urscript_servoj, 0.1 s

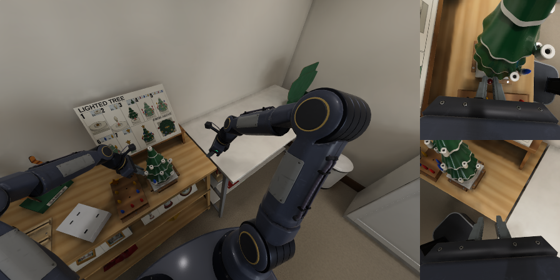R joints 4 17 -6 111 9 35 -66, 468 -223 182, 31 34 -89, 73 -68 0, 28. L joints 15 49 24 85 -19 45 -66, 563 118 97, 9 -42 -90, -98 -21 0, 12. Torso joints 525. Base. Camera 46 -33 741, 64 -29 -71, -41 -91 0
servoj([0.0775, 0.2889, -0.0964, 1.9456, 0.1541, 0.6068, -1.1580]) # right
rq_move(189) # right
servoj([0.2648, 0.8571, 0.4148, 1.4761, -0.3260, 0.7814, -1.1522]) # left
rq_move(228) # left
set_torso([0.525])
set_base([0.000, 0.000, 0.0000])

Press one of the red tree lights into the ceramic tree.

servoj([0.0768, 0.2892, -0.0966, 1.9436, 0.1534, 0.6087, -1.1566]) # right
servoj([0.2648, 0.8727, 0.4080, 1.4766, -0.3315, 0.7724, -1.1530]) # left
rq_move(255) # left
set_base([0.000, 0.000, 0.0001])
